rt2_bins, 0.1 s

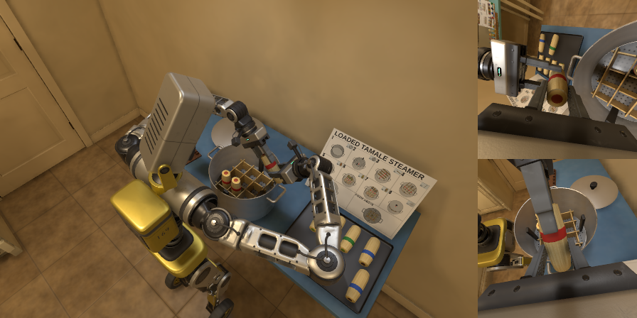R 365 -191 288, 0 71 -70, 100 0 0, 41. L 365 -150 317, 0 -70 -71, -1 71 -70, 38. Base. Camera -181 -513 1109, 47 43 -77, 66 -75 -2

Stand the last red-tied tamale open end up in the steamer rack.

0 128 128 128 128 128 128 121 128 128 128 128 128 128 176 128 128 128
